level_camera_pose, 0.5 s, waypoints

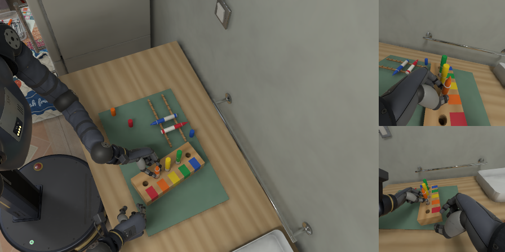R -91 1142 283, -15 71 69, 98 0 21, 16, tips 15 25 125, 15 69 126, 6 43 74, -10 40 66, -22 39 59. L -17 1194 432, 55 70 -45, -63 0 -78, 5, tips 15 -32 125, 16 -59 126, 7 -45 63, -10 -42 56, -22 -41 51. Base. Camera 1302, 8 88 46, 100 -9 0
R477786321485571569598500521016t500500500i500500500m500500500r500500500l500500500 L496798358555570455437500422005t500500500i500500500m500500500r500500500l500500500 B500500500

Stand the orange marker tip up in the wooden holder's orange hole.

R477786321485571569598500521017t500501500i500499500 L496804358555570455437500422000t501485496i502515495
